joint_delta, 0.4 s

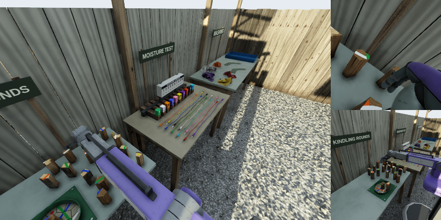R joints 0 87 127 -5 -51 8, 769 6 168, 0 0 -100, 100 -10 0, 54, tips 15 13 122, 24 82 123, 7 82 123, -9 32 79, -18 32 70. Torso joints 699. Base. Head -52 37. Camera 10 103 893, 49 -62 -61, -78 -62 0

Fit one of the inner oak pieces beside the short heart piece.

R504477503497522504494t500502500i500497500m500497500r500500500l500500500 B500500500
